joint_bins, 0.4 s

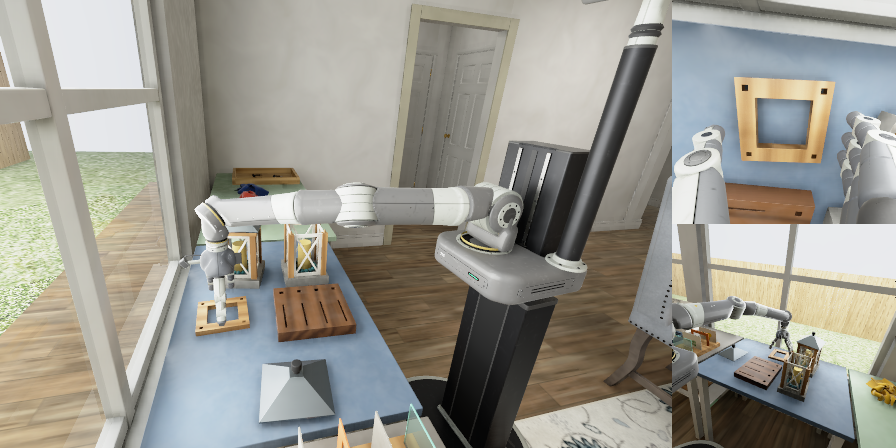R joints 1 85 -64 42 40 91 26, 775 -262 63, 0 0 -100, -4 -100 0, 152, tips 0 -93 176, 30 91 178, 0 91 178, -30 91 178. Torso joints 796. Base. Camera 771 648 665, -34 -87 -36, -94 34 6

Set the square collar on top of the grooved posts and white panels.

136 140 134 114 131 121 134 254 128 128 128 128 128 128 128 128 128 128 128 128 128 128 128 128
